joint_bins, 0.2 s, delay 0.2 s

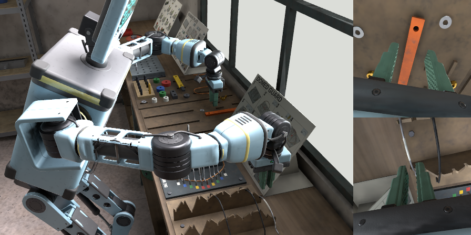R joints 121 23 -98 59 97 -86 -72, 649 -200 124, 0 1 -100, -95 -30 0, 13. L joints 111 67 -91 97 87 -84 48, 498 418 72, 0 0 -100, -30 95 0, 40. Torso joints 405. Base. Camera 464 -1029 868, -8 85 -52, 100 8 -4

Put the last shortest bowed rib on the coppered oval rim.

119 127 129 125 123 134 127 30 128 128 128 128 128 128 128 92 128 128 128 128
